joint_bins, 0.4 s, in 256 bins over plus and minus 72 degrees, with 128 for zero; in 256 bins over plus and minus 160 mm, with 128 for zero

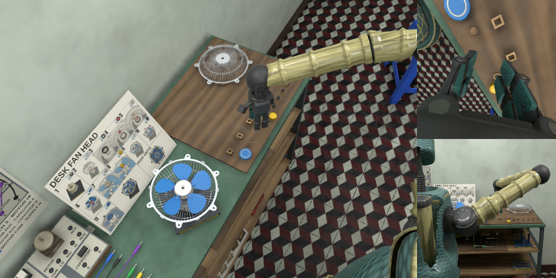R joints 130 49 45 107 -69 -72 -15, 714 -302 101, 0 0 -100, 86 -50 0, 42. Torso joints 560. Base. Camera 246 274 1201, 43 -30 -85, -71 -70 -11

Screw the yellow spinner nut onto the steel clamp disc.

128 139 124 125 122 127 111 95 128 128 128 128
